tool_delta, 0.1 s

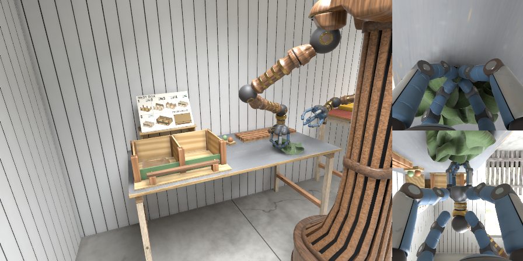R 819 483 1610, -87 42 -26, -8 -64 -76, 49, tips 0 -34 179, 35 0 179, 0 35 179, -34 0 179. L 587 641 1526, 0 100 0, -95 0 31, 9, tips 0 14 174, 12 0 172, -1 -14 173, -13 1 173. Base. Camera 683, -2 30 96, 100 7 0

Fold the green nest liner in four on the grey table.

R500500500500500500499i500500500m500500500r500500500 L500500485500500500491t500481487i472500479m501529478r529499478 B500500500
